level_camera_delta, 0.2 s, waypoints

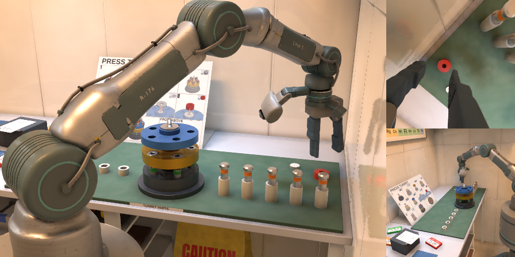R 327 464 1107, 4 100 0, -97 3 -23, 53. Base. Camera 556, 0 34 94, 100 1 0

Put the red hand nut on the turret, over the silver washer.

R500522500500503502500 B500500500
